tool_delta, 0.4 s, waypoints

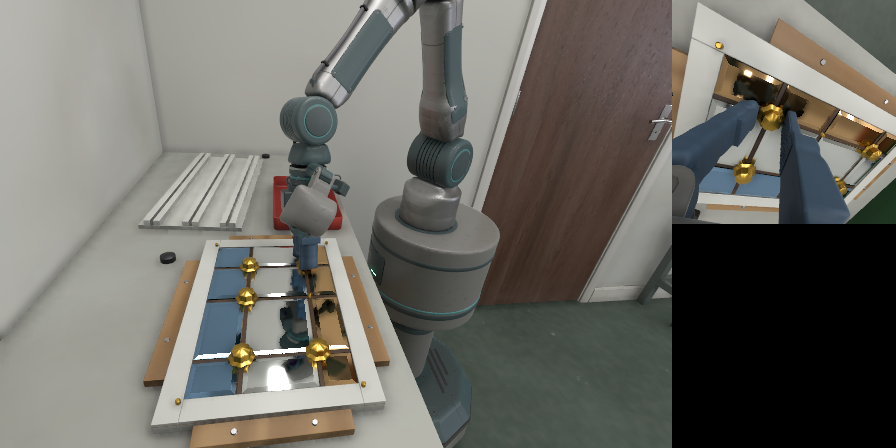R -22 369 530, 5 98 -19, 31 -19 -93, 33. Base. Camera 405, 4 48 88, 100 -8 0

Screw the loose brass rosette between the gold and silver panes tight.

R512494499499522393500 B500500500
